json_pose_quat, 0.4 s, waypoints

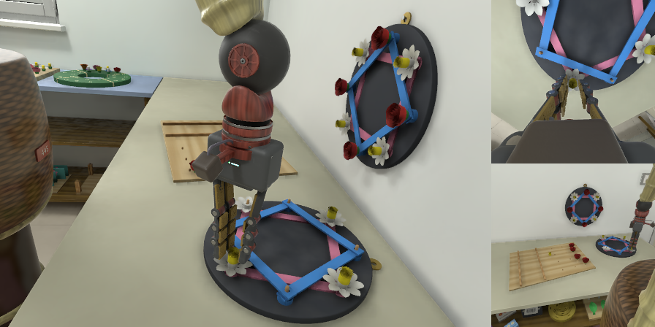R 584 -291 845, 0 0 -100, 78 -62 0, 24. Base. Camera 513 -656 1161, 18 89 -42, 98 -15 10
{"arm": {"position": [0.584, -0.291, 0.845], "rotation": [0.001, 0.900, 0.435, -0.001], "gripper": 0.024}, "base": [0.000, 0.000, 0.000]}

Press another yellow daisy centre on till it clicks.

{"arm": {"position": [0.583, -0.291, 0.852], "gripper": 0.013}}
